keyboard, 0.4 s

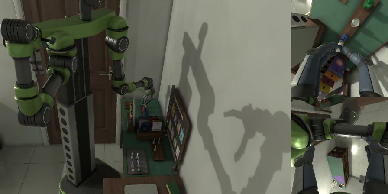R -393 462 908, 1 90 43, 8 42 -90, 126, tips 0 -75 146, 12 74 147, -12 74 147. L 129 1276 1778, -20 97 -13, 81 24 53, 11, tips 0 14 145, 12 -13 147, -12 -14 146. Base. Camera 2165, 5 56 82, 100 -9 0

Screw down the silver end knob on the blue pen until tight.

L> x9 thumb 0 -1 0 index 0 3 0 middle 0 6 0
